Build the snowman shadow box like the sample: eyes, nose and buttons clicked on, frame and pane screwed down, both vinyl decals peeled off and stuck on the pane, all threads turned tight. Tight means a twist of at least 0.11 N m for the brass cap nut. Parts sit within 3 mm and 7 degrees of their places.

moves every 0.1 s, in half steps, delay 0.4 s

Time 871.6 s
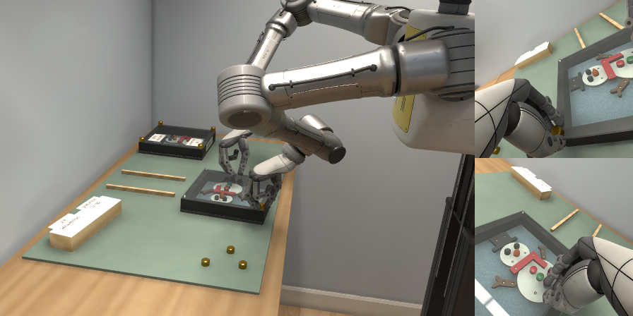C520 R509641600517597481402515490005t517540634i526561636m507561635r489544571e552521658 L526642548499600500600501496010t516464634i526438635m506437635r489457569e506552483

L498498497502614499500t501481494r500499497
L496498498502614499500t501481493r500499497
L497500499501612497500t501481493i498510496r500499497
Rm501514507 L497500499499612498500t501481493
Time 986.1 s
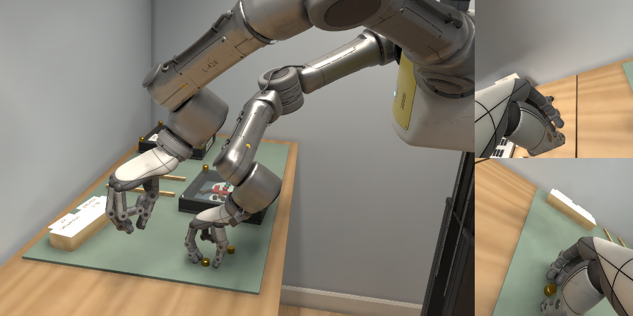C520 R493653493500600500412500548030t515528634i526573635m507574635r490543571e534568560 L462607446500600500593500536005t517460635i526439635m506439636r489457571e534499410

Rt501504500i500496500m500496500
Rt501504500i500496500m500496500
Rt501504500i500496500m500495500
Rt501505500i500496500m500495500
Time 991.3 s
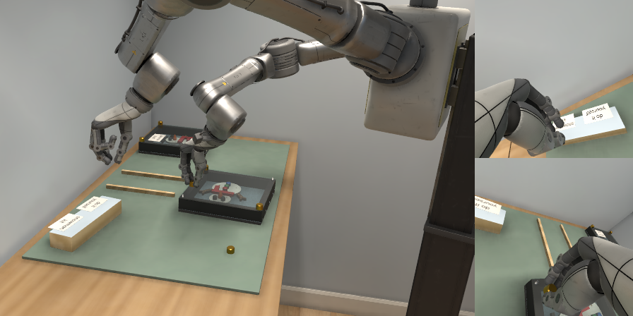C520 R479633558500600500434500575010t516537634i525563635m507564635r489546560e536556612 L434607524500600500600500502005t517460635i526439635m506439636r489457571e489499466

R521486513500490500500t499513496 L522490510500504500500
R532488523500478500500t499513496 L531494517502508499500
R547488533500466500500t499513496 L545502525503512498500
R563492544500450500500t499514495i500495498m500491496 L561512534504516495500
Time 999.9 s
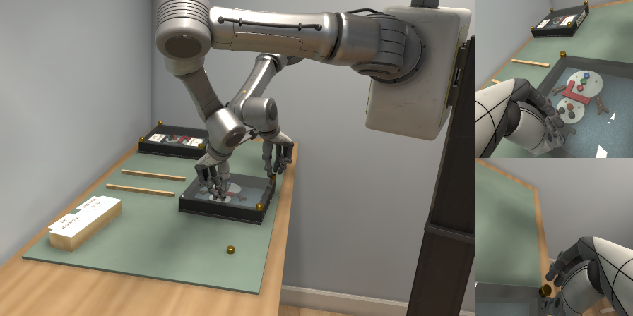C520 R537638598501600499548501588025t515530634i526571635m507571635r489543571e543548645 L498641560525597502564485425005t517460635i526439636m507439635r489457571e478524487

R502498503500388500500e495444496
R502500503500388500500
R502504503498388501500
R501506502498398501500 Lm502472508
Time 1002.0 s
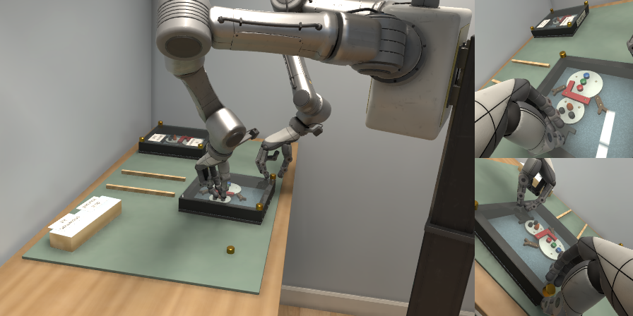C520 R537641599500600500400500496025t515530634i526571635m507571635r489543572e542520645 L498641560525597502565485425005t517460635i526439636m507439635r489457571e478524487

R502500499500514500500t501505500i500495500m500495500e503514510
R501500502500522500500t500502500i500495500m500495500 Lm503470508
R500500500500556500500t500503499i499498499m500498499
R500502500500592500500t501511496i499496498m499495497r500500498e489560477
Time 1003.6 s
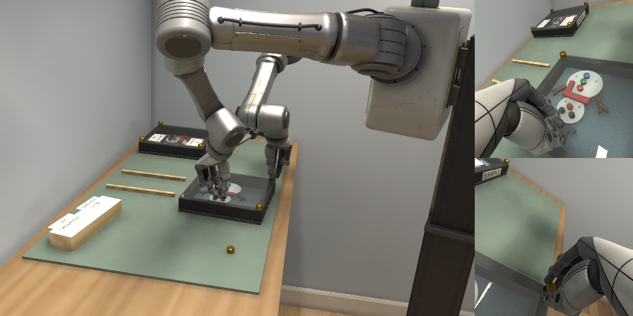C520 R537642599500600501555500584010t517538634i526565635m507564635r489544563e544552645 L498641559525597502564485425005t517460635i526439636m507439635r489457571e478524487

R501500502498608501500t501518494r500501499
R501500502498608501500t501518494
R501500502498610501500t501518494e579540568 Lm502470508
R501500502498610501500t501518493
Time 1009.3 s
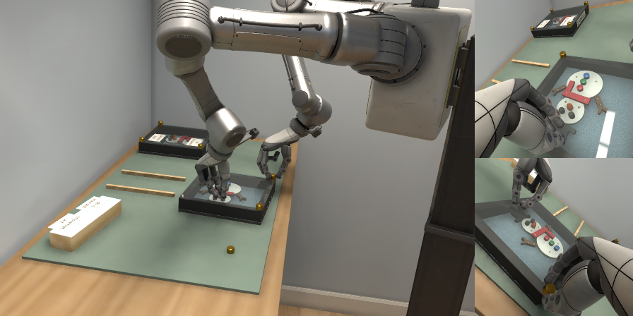C520 R537642600500600500400500503013t516535634i526564636m507564636r489543571e542523647 L498641560525597502564485425005t517460635i526439636m507439635r489457571e478524487

R501500497500612500500t502521493m499493496r500500497
R501500497500612500500t502521493i498488496m499492496r500500497
R499500498500610500500t502520493r500500497
R500500500500612500500t502520493i497488496r500500497e503542489 Lm502474508
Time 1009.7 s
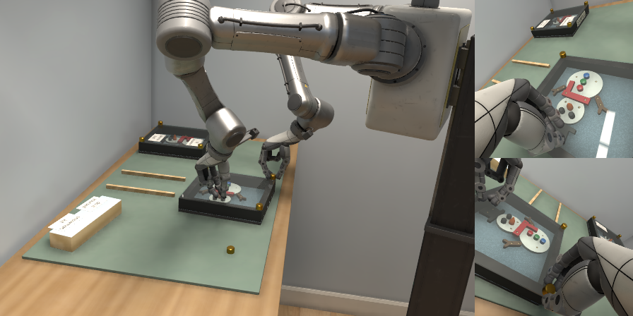C520 R537642600500600500415500552011t516536634i526563636m507562635r489543569e542535646 L498641560525597502565485425005t517460635i526439636m507439635r489457571e478524487

R498500501500612500500t502520493r500501497e494510482
R497500499500610500500t502520493i496487495r500501497e503518498
R497500499499612498500t502520493m500494497r500501497
R497500502499612498500t501519493m500493497
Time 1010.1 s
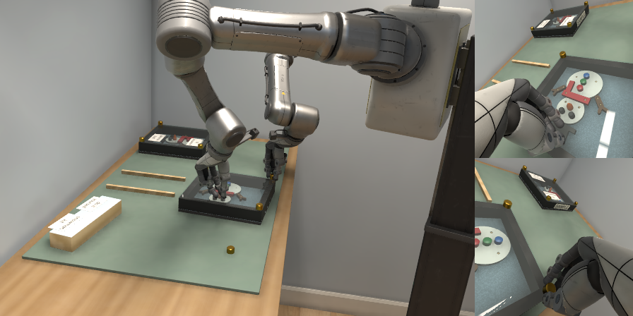C520 R537642599500600499483501599009t516537634i527563636m506561634r489543566e543549645 L498641560525597502565485425005t517460635i526439636m507439635r489457571e478524487

R498500504500612500500t501519493r500501498
R499500503500610500500t501519493
R499500503498610501500t501519493r500502499
R499500503498610501500t501519493
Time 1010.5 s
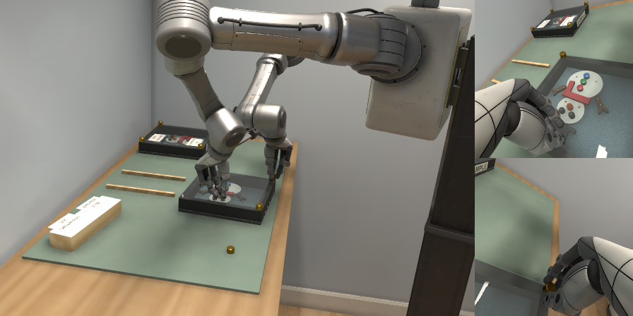C520 R537642599500600500563500578009t516538634i526564636m506561634r489544562e547556648 L498641560525597502564485425005t517460635i526439636m507439635r489457571e478524487

R500500504498610501500t501519493
R500500504498610501500t501519493m500494497e580540567 Lm501474508
R500500504500612500500t501519493
R502500503500612500500t501519493i497486495
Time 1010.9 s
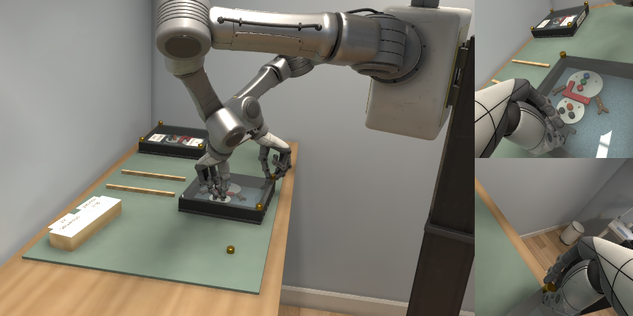C520 R536642599500600500600500504009t516537634i526564636m506561634r489546560e557565659 L498641560525597502564485425005t517460635i526439636m507439635r489457571e478524486

R502500503499612503500t501519493
R502500503499612503500t501519493m500494498
R502500503498610501500t501519493
R504500502498608501500t501519493
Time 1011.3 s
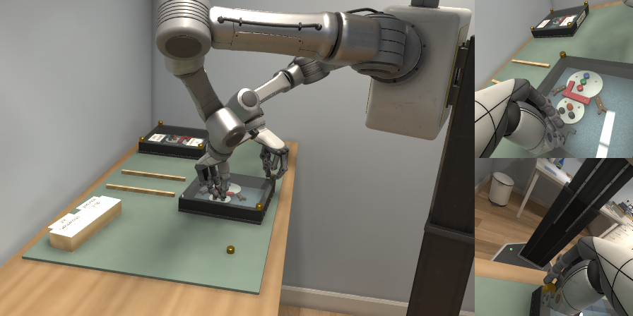C520 R536642599501600501569500428009t516537634i526563636m506561634r489547560e575572674 L498641560525597502564485425005t517460635i526439636m507439635r489457571e478524486

R504500500499602503500t501519493e574510528
R503500501499566503500t500518494m500493497 Lm502474508
Rt500519493
Rt500518493
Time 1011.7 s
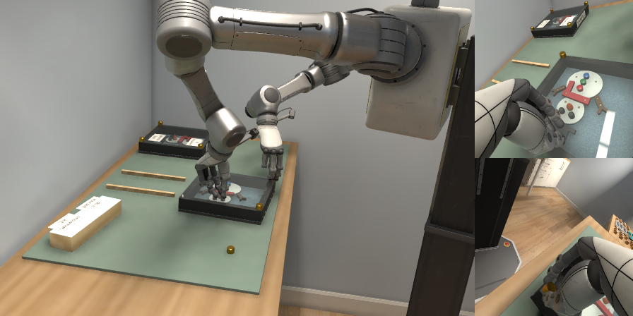C520 R536642600501600500492501400009t516538634i527564636m506562635r489547560e594572685 L498641560525597502564485425005t517460635i526439636m507439635r489457571e478524486

Rt500518493
Rt500513496i497489496m500496498
R502498499500496500500t500505499i499496499m500498500
R501498502500488500500t500499500i500501500m500501500
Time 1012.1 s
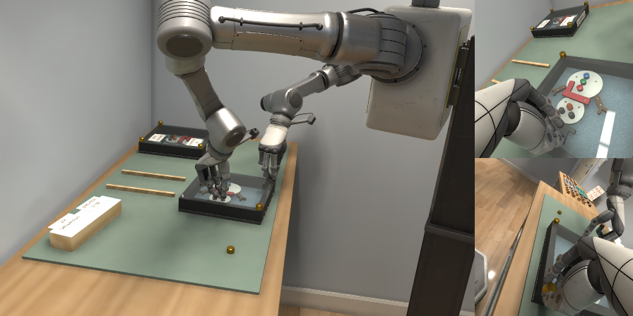C520 R537642600501600500454500411009t516538634i527564636m506561635r489547560e600574686 L498641560525597502565485425005t517460635i526439636m507439635r489457571e478524487

R501494502500456500500e479502492
R501490502500418500500
R500488500500398500500t500499500i499499499m500500499
R499486498500390500500t500497500i499501499m500501499
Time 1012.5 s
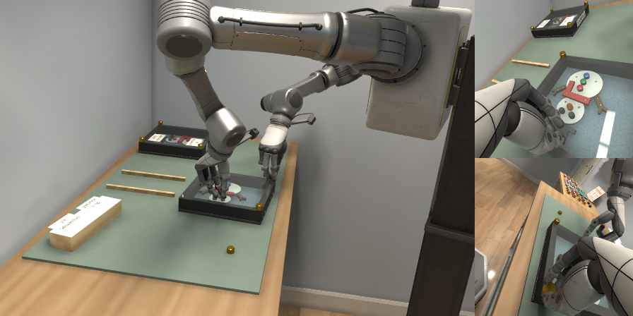C520 R537642600500600500456500410010t516537634i527564637m506562635r489547560e600573686 L498641560525597502565485425005t517460635i526439636m507439635r489457571e478524487

R499490498500388500500t499494500i499507499m500506499r500499503
R499496498501386502500t499494500m500507500r500498506
R499500498501386502500t499496500i500504499m501505500r500497507
R498500497502386499500r500498507
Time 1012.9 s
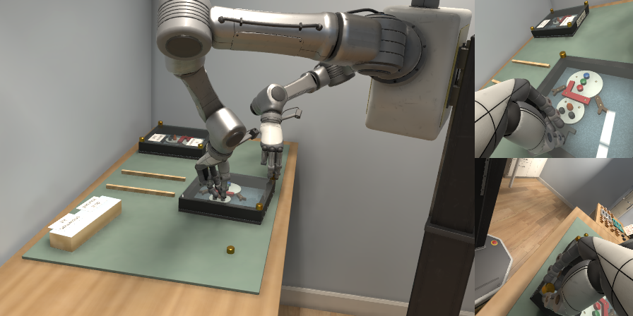C520 R537640600500600500517500401013t516536634i527566636m506564635r489547560e586573680 L498641560525597502565485425005t517460635i526439636m507439635r489457571e478524486

R499500498503386501500i500499500r500499505
R499500498503386501500
R502500499503386501500
R502500499502386503500r500500501e433438437
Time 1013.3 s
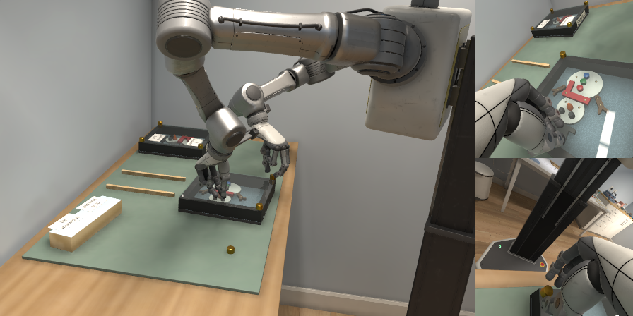C520 R536639600500600498586499449025t515530634i526572635m507571635r489544567e566569667 L498641560525597502565485425005t517460635i526439636m507439635r489457571e478524487

R502500499502388503500
R501500502501386502500
R501500502501386502500
R501500502501386502500
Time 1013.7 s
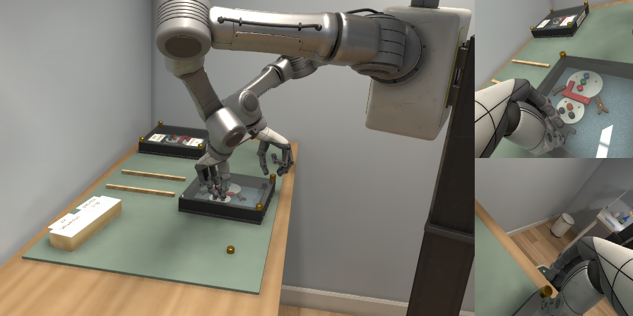C520 R537639599501600499594500533025t515530634i526572635m507571635r489543571e551559653 L498641560525597502564485425005t517460635i526439636m507439635r489457571e478524487

R503500501501388502500
R503498501501388502500
R501498502500388500500
R501500502500388500500e496446500
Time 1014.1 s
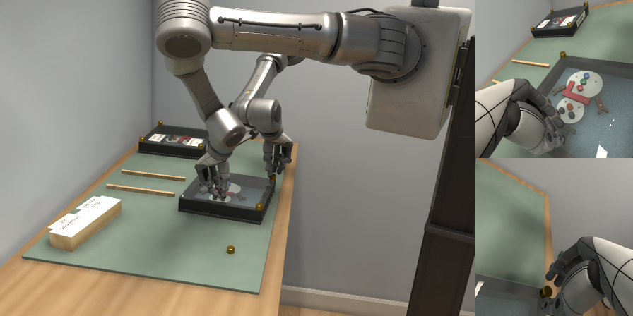C520 R537639599500600499536501593025t515530634i526572635m507571635r489543571e543547644 L498641560525597502564485425005t517460635i526439636m507439635r489457571e478524487

R504502502500388500500
R504504502498390501500 Lm502475508
R501508502498390501500
R501512502498390501500e516450532
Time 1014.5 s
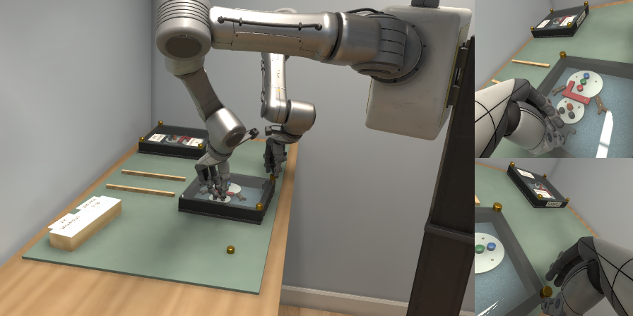C520 R537639600500600500452500588025t515530634i526572635m507571635r489543571e540534642 L498641560525597502564485425005t517460635i526439636m507438635r489457571e478525487

R502508503498422501500e524478546
R502502503498470501500e516496532
hold
hold
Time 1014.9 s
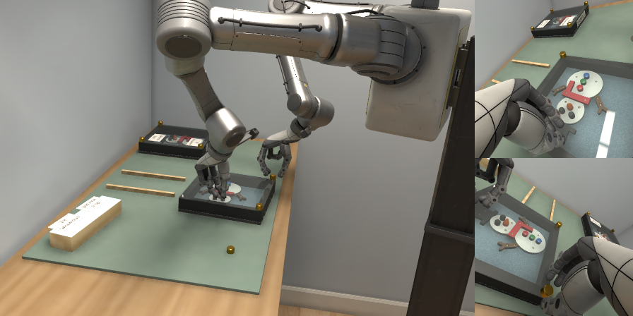C520 R537641600500600500402500520025t515530634i526572635m507571635r489543571e541522645 L498641560525597502564485425005t517460635i526439636m507439635r489457571e478524487

hold
R501500502500500500500
R501502502500502500500t500501500i500497500m500499500
R500502500500506500500t501504501i500495500m500496501 Lm501475508
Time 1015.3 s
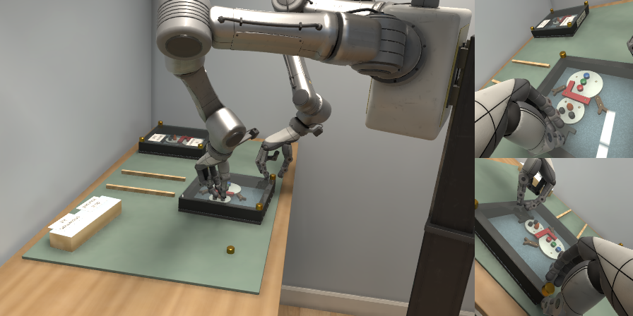C520 R537641600500600500400500496025t515530634i526572635m507571635r489543571e543521649 L498641560525597502564485425005t517460635i526439636m507439635r489457571e478524486

R500502500500508500500i500495500
R501502502500508500500t501504500i500494500m500495500
R503500501500510500500t501506500i500495500m500494500 Lm501475507
R503500501500514500500m500494500
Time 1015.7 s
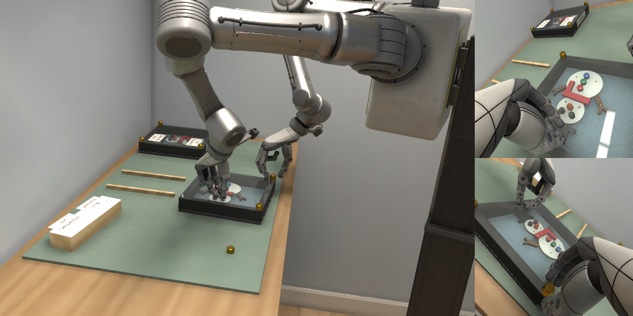C520 R537642600500600500400500497024t515530634i526570636m507570635r489543571e543522649 L498641560525597502564485425005t517460635i526439636m507439635r489457571e478524487

R500500500500528500500t501505500i499500499m500495500
R500500500500566500500t500505498i499495498m500498498
R502500499500598500500t501513495i498491497m499495496r500500497
R501500497500610500500t502521492i498488496m499493495e496576486
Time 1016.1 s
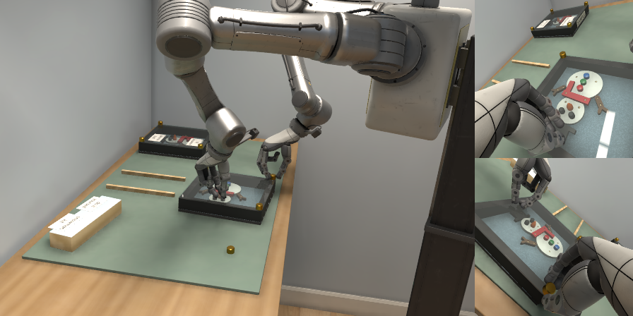C520 R537642600500600500400500504013t516536635i526565636m507564636r489543571e543524648 L498641560525597502564485425005t517460635i526439636m507439635r489457571e478525487

R501500497500612500500t502521493m499493497r500500497
R499500498502612499500t502520493r500500497 Lm502476508
R499500498502612499500t502520493i498488496r500500497e506560490
R498500501500610500500t501520493r500500497e499528487
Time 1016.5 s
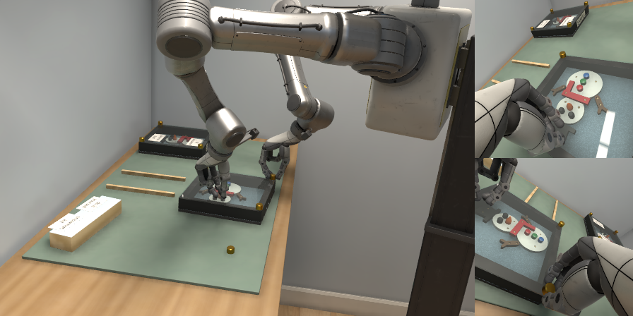C520 R537642600500600499417500556011t516536634i526564635m507562634r489543570e542537647 L498641560525597502564485425005t517460635i526439636m507438635r489457571e478525487

R497500499500610500500t501520493m500495498r500501497e497514488
R496500500500612500500t501520493r500501497
R497498502500612500500t501519493r500501497e530554531
R498500504500612500500t501519493r500501497
